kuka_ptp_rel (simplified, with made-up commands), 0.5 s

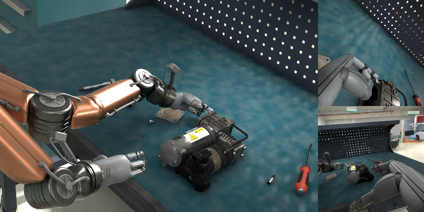R joints 2 27 -11 115 -89 -51 96, 503 -84 177, -4 86 -51, 97 16 18, 81, tips 13 -10 103, 18 89 104, 3 90 105, -11 90 102. L joints -25 106 -104 87 -23 -48 -146, 713 310 72, 91 -37 -17, -25 -85 46, 0, tips 18 -37 67, 14 -41 105, 5 -37 63, -9 -34 56. Torso joints 25. Camera 592 -946 874, -1 84 -54, 99 8 9

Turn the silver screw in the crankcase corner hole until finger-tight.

R: PTP_REL {A1 0.01, A2 0.06, A3 0.00, A4 -0.03, A5 0.03, A6 0.01, A7 -0.04}
L: PTP_REL {A1 -1.93, A2 -0.37, A3 -0.14, A4 3.94, A5 -0.59, A6 -2.34, A7 -0.32}
L: SET_index({index_x -0.1, index_y 1.5, index_z -0.7})
